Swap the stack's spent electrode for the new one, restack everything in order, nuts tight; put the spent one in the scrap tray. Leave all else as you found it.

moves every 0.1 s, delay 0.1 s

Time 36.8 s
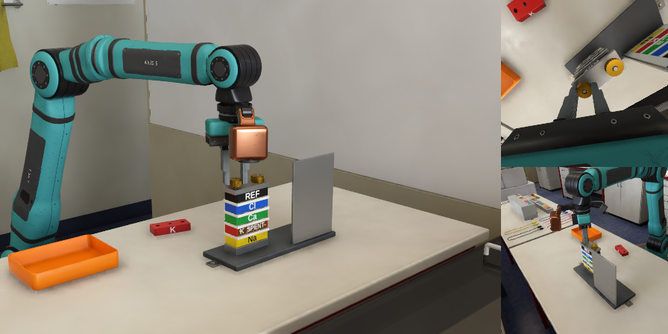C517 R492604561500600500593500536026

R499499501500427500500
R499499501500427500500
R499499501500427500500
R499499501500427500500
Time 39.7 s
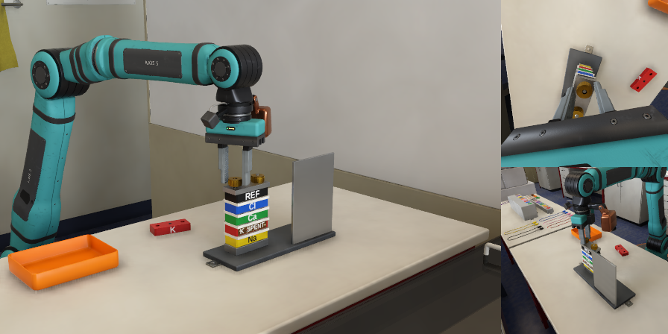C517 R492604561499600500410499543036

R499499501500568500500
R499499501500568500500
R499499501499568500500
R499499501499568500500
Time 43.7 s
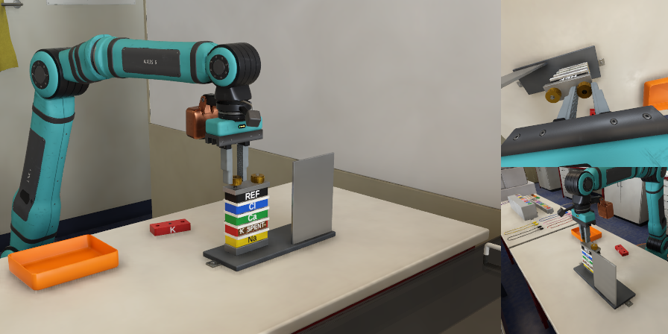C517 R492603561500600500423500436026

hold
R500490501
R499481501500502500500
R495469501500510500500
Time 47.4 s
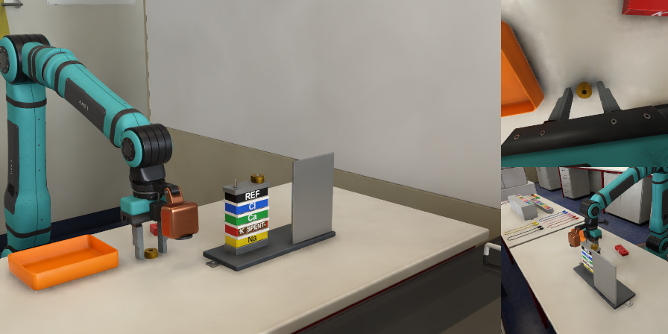C517 R448643562500600500575500566046

R508452502500511500500
R518440504500525500500
R529436506500541500500
R539439508500554500500
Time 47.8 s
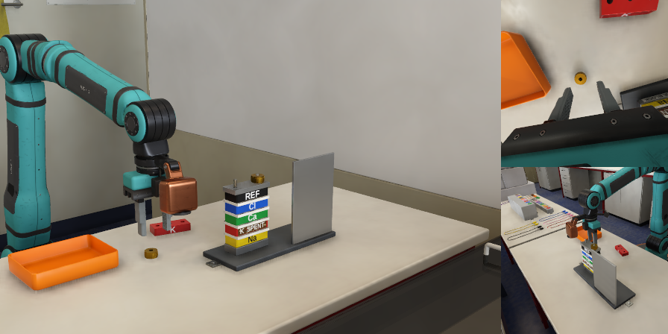C517 R452628563500600500585500553046

R544445509500561500500
R546449509500563500500
R547455509500564500500
R548459509500565500500
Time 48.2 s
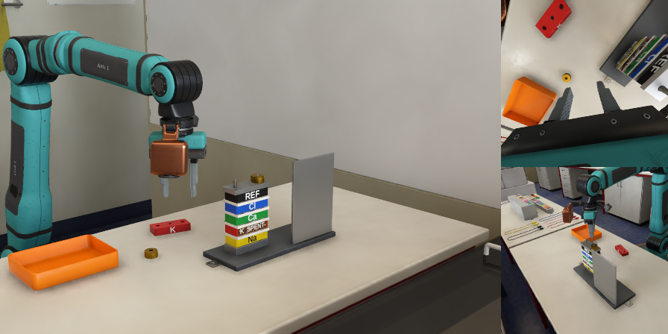C517 R466610565500600500599500489046

R548464509500565500500
R548468509501565500500
R547473509501565500500
R547476509501565500500
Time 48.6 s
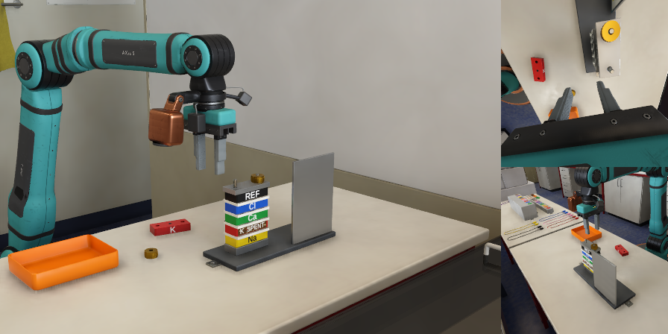C517 R481599568500600500566500424046

R547482509500565500500
R547487509500565500500
R541502509500557500500
R532521507501544500500
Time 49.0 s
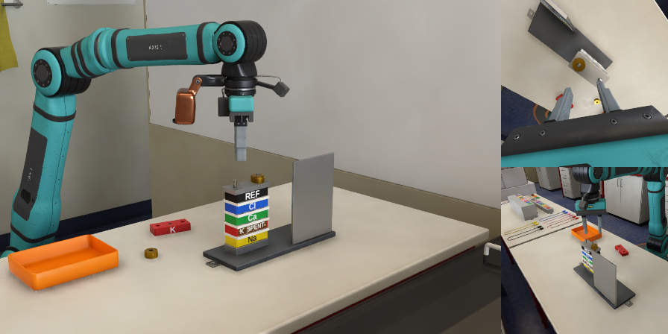C517 R497593570500600500497500400046

R519533505501528500500
R509535502
R502525501
R500514501500501499460
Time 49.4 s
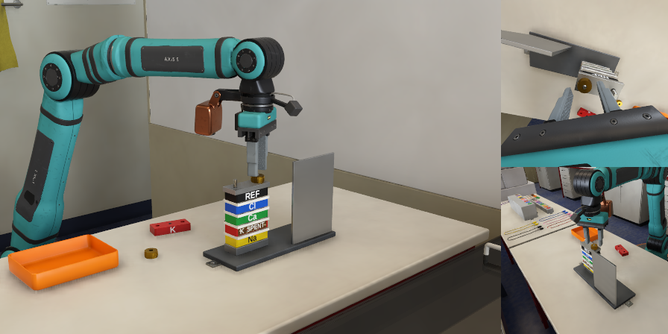C517 R504603572499600500465500406046

R499505501500500499460
R499500501500500500460
R499499501500499500474
hold
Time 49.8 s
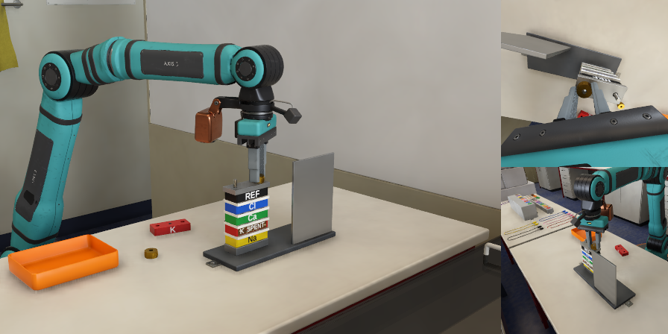C517 R504605572500600500465500406026

hold
R499499501500500500500
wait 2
R500499501500496500500
R499499501500477500500
R499499501500454500500
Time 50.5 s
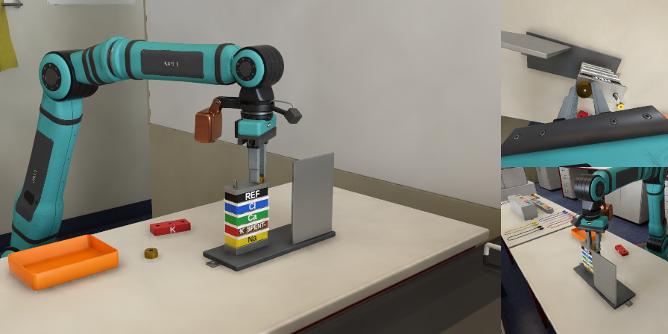C517 R504605572500600500467500406026

R499499501500436500500
R499499501500429500500
R499499501500427499500
R499499501500427499500
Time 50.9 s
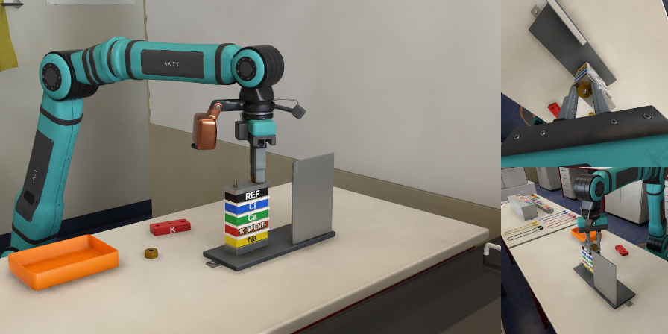C517 R504605571500600500534501406026

R499499501500427499500
R499499501500427499500
R499499501500426499500
R499499501500426499500
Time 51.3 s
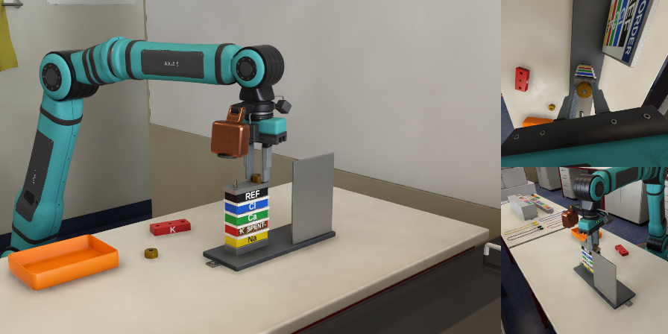C517 R504605571500600500592501462026

R499499501500426499500
R499499501500427499500
R499499501500427499500
R499499502500427499500
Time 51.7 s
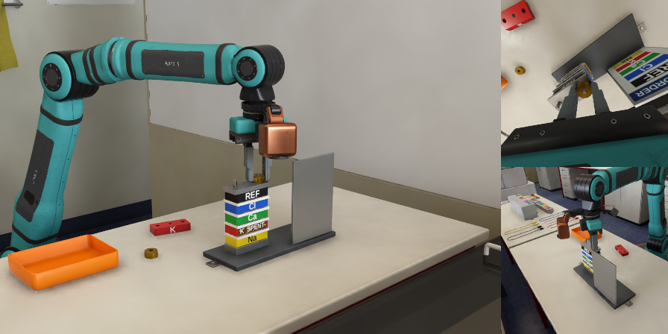C517 R504605571499600500590500544026

R499499502500427499500
R499499502500427499500
R499499502501427500500
R499499501501427500500
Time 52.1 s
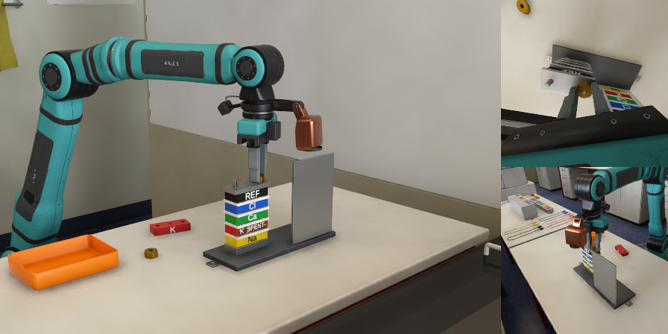C517 R504605571500600500528500596026

R499499501501427500500
R499499501500427500500
R498499501500427500500
R498499501500427500500
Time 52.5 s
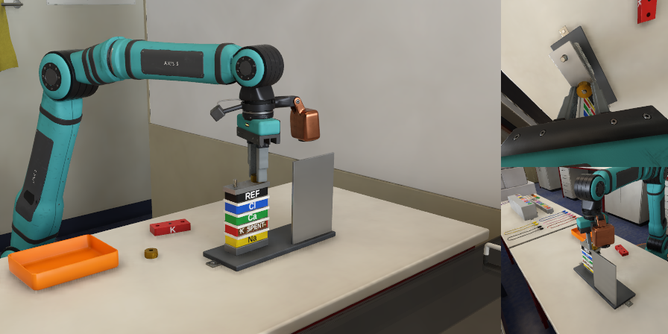C517 R504605572500600500448500585026

R498499501500427500500
R498499501500427500500
R498499501500427500500
R498499501500427500500
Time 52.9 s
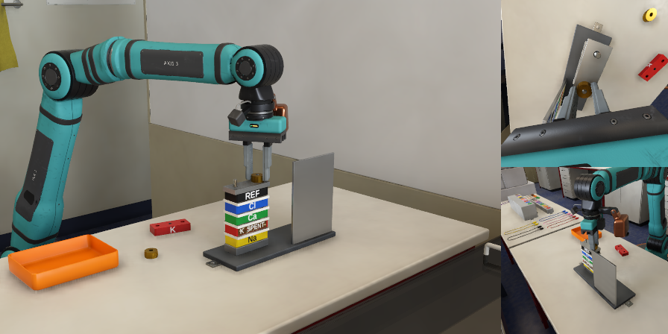C517 R504605572500600500402500519026

R499499501500427500500
R499499501500430500500
R499499501500450500500
R499499501500472500500
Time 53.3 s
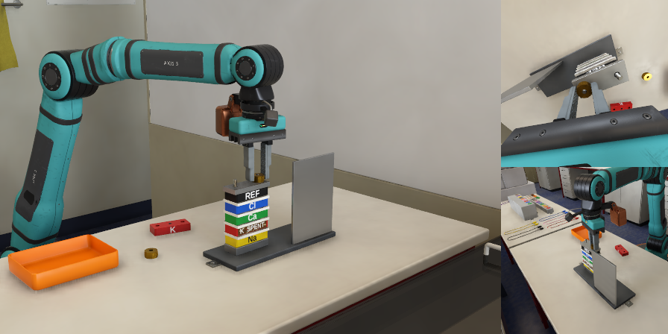C517 R504605572500600500419500441026

hold
hold
hold
hold
R499499501500524500510
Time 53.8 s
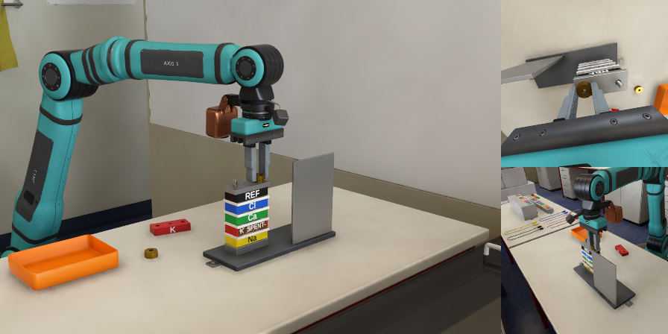C517 R504605572500600500429500430026

R499499501500547500500
R499499501500566500500
R500499500500571500500
R500499500500573500500
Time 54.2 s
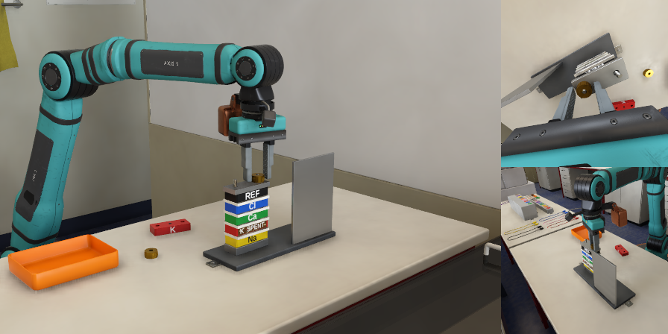C517 R504605572500600500407500463036

R499499500500573500500
R499499501500573500500
R499498501500573500500
R499498501500573500500
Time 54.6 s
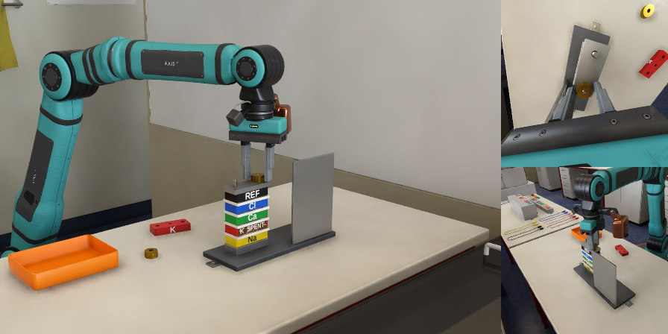C517 R504605571500600500410500543036

R499499501500573500500
R499499501500573500500
R499499501499573500500
R499498501499573500500
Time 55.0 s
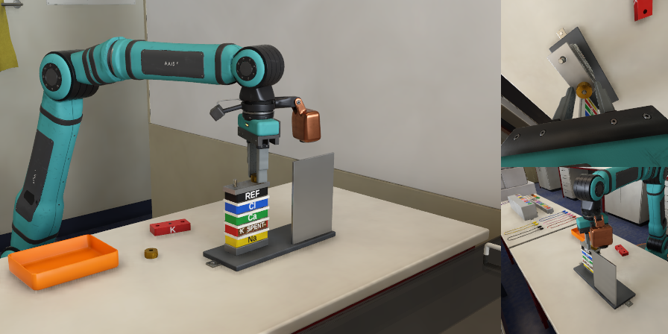C517 R504605572500600501472499596036

R499499501499573500500
R499499501500573500500
R500499500500573500500
R500498500500573500500
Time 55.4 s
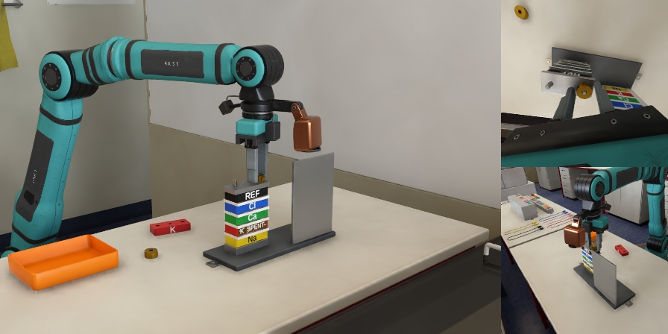C517 R504605572500600500552500585036

R500498501499573500500
R499499501499573500500
R499499501500573500500
R499499501500573500500
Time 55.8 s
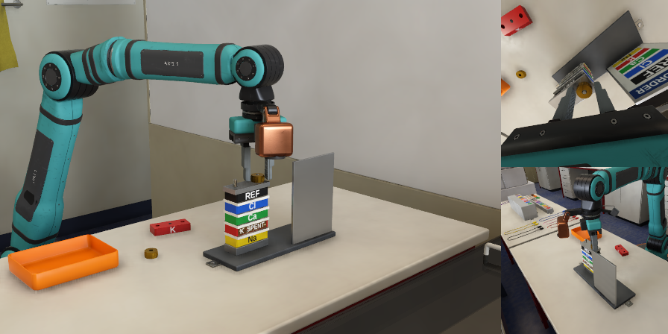C517 R504605572500600500598500518036

R499498501500573500500
R499498501500573501500
R499498501500573501500
R499499500500573501500
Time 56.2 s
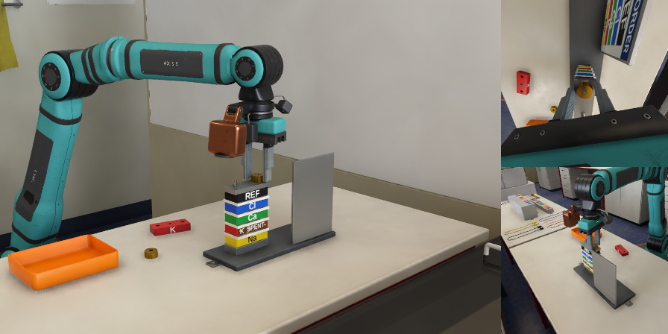C517 R504605572500600500580500439036

R500499501500573500500
R499499501500573500500
R499499501500565500464
R499499500500527500500
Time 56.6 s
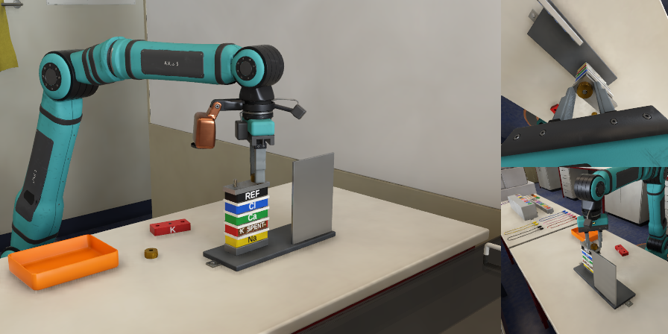C517 R504605572500600500508500400036

R500498501501482500500
R500498501501446500500
R500498501500431500500
R500498501500427499500
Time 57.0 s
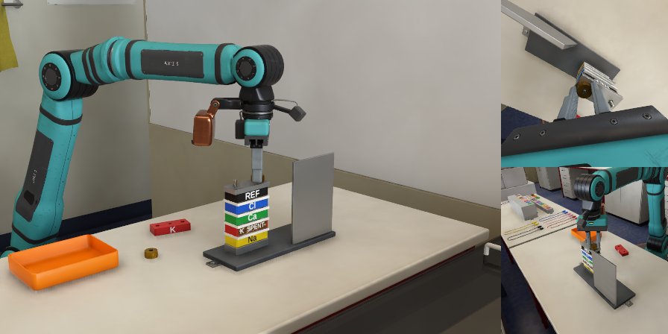C517 R504605571500600500503500400025

R500498501500426499500
R499498501500426499500
R499498501500426500500
R499498501500427500500
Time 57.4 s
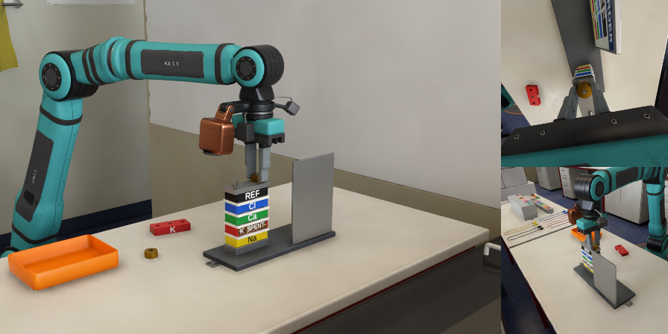C517 R504605571500600500576500436025

R499498502500427500500
R499498502500427500500
R499498502500427500500
R499498502500427500500
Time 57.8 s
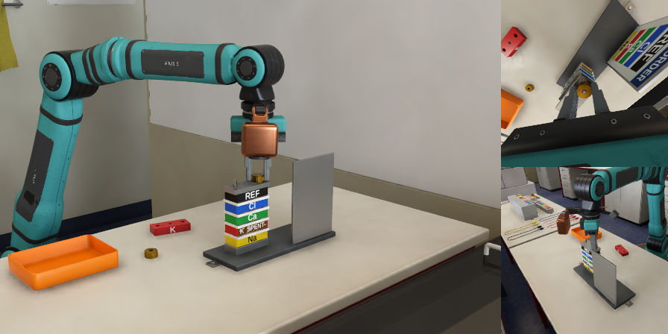C517 R504605571500600500599500513025

R499498502501427500500
R499498502501427500500
R499498502501427500500
R499498501500427500500
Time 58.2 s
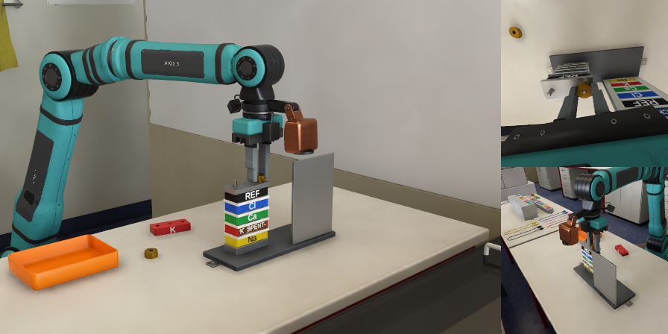C517 R504605571500600500557500582025

R498498501500427500500
R498498501501427500500
R498498501501427500500
R498498501500427500500
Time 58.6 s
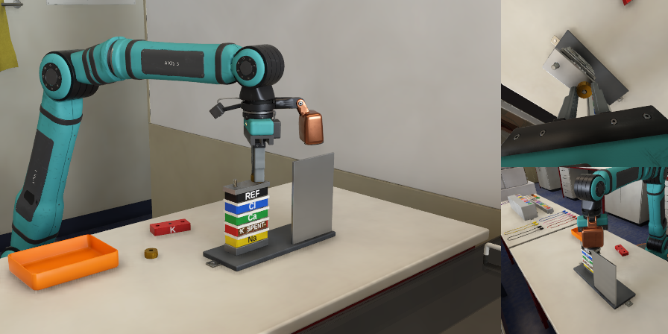C517 R504605571500600500477500597025

R499498501500427500500
R499498501500427500500
R499498501500427500500
R499498501500427500500
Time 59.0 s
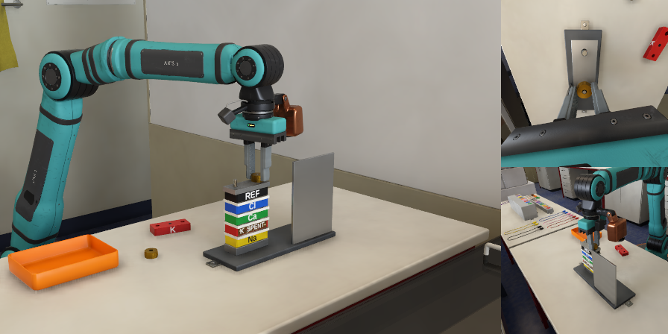C517 R504605572500600500412500548025

R499498501500427500500
R499498501500427500500
R499498500500430500500
R499498500500450500500
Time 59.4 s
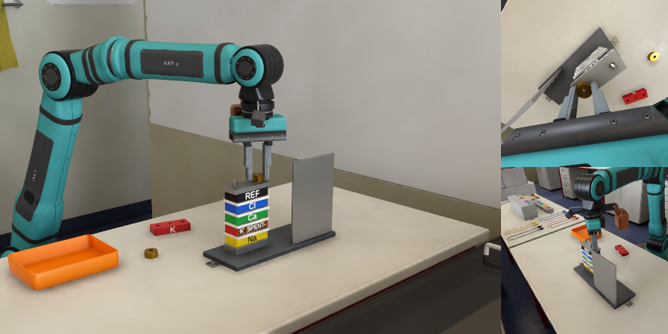C517 R504605572500600500406500467025

R499498501500472500500
hold
hold
hold
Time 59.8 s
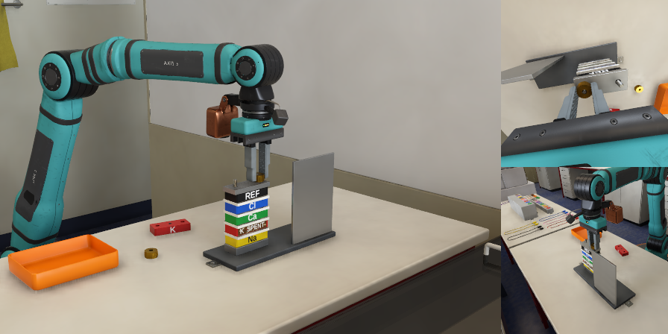C517 R504605572500600500429500430025

hold
R499498501500524500511
R499498501500547500500
R499499501500566500500
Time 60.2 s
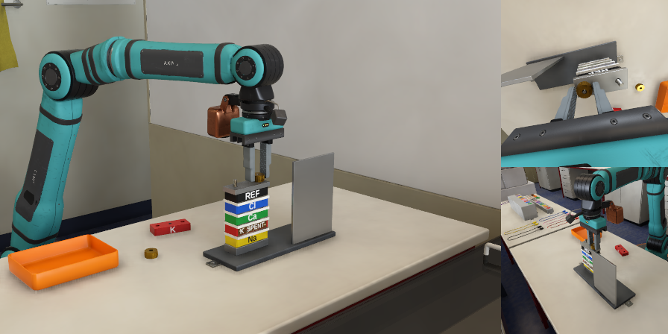C517 R504605572500600500422500438036

R500499500500571500500
R500499500500573500500
R499499500500573500500
R499499501500573500500
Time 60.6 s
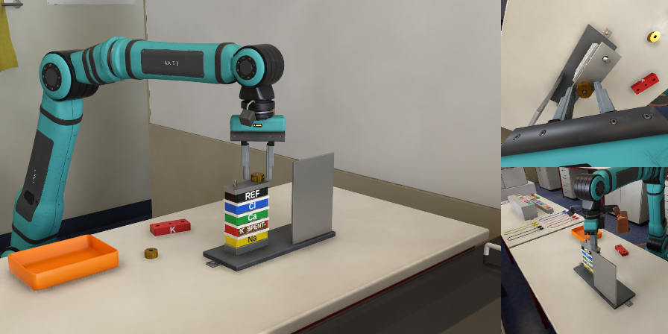C517 R504605572500600500401500514036

R499499501500573500500
R499499501500573500500
R499499501500573500500
R499499501500573500500
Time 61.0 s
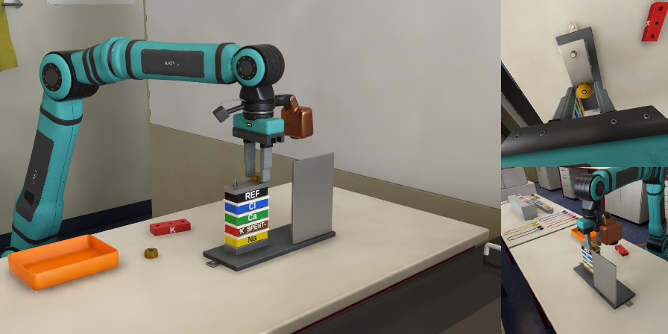C517 R504605572500600500444499583036

R499499501499573500500
R499498501499573500500
R499498501499573500500
R499498501500573500500
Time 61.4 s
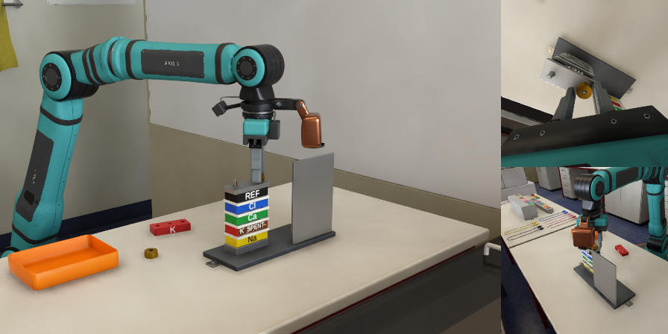C517 R504605572500600500523500597036

R499499501500573500500
R499499500500573500500
R500499500499573500500
R500498501499573500500
